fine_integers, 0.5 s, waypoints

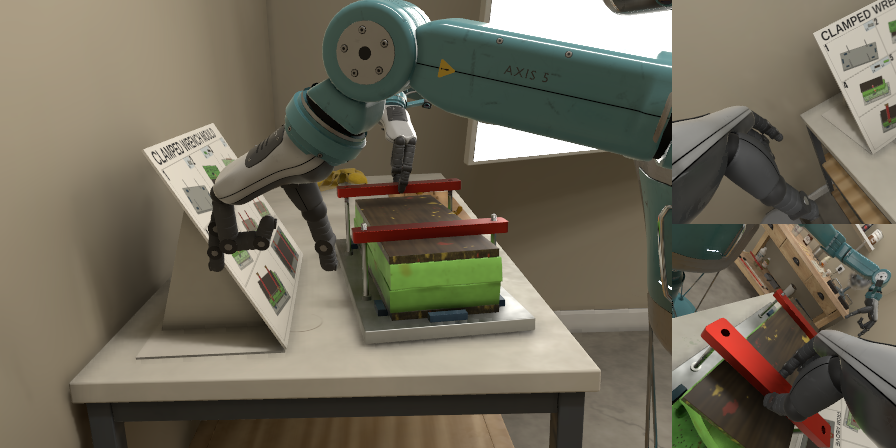R 562 -108 947, 9 3 -100, -32 95 0, 12, tips 17 28 124, 16 66 125, 7 45 63. L 610 447 977, 6 -33 -94, -99 -14 -1, 62, tips 15 5 124, 15 -99 125, 6 -43 74. Base. Camera 426 947 1136, 23 -94 -24, -97 -22 -5
56203,-10802,94686,-4947,30086,308,1234,1721,2815,12420,1643,6623,12544,662,4476,6312,61001,44719,97711,21898,-18996,3985,6179,1514,546,12431,1492,-9917,12518,621,-4349,7419,0,0,0

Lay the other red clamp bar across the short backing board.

56216,-10805,94283,-4946,30088,316,0,1921,6115,11020,2081,3298,11031,664,4484,6312,60988,44727,97717,21898,-18996,3988,6152,1520,534,12458,1491,-9883,12506,623,-4351,7431,0,1,0
